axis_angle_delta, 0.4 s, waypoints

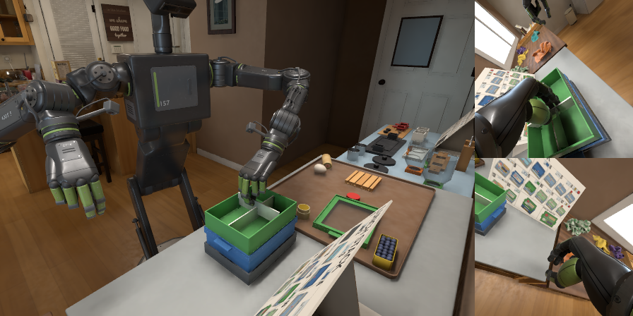R 444 -352 214, -6 1 -100, 100 1 -6, 16, tips 15 31 124, 24 62 125, 6 63 125, -10 40 66, -21 39 60. L 513 4 132, 5 -7 -100, -17 98 -8, 0, tips 14 -41 124, 24 -53 125, 5 -53 125, -10 -43 56, -22 -42 51. Base. Camera 966 -382 512, -73 55 -40, 60 80 0

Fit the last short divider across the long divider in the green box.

right position: 0.0 0.0 0.0; rotation: -0.98 -0.18 0.01 0.1; gripper: 1.6; index: -0.1 0.0 0.0; middle: 0.0 0.0 0.0; ring: 0.0 0.0 0.0; little: 0.1 0.0 0.0
left position: 0.0 0.0 -1.0; rotation: 0.43 0.47 -0.77 0.1; thumb: 0.2 -2.0 -0.9; index: -0.3 1.0 -0.4; middle: 0.0 1.0 -0.5; ring: 0.0 0.0 0.0; little: 0.1 0.1 0.1
base: 0.0 0.0 0.0
